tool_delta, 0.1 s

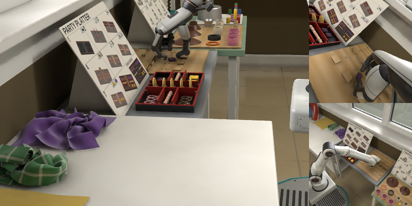R 45 520 1838, -1 100 0, -97 -1 -22, 17, tips 24 40 154, 25 94 157, 9 62 105, -14 57 94, -30 56 84. Base. Camera 1266, -1 35 94, 100 4 0

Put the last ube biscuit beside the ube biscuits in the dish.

R500500509500500500499t500500500i500500500m500500500r500500500l500500500
